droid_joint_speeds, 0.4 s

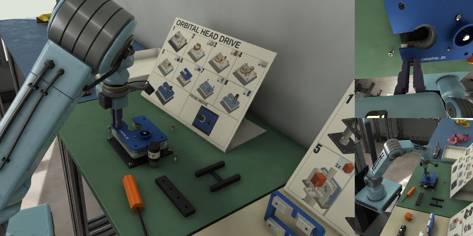R joints 10 33 68 114 -55 69 -139, 388 275 71, 0 0 -100, 28 -96 0, 9. Torso joints 423. Base. Camera 221 -458 542, 36 77 -52, 92 -40 5

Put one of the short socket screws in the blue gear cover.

[-0.04, -0.01, -0.05, 0.02, 0.02, -0.05, 0.34, 0.99, 0.000, 0.000, 0.000, 0.000]
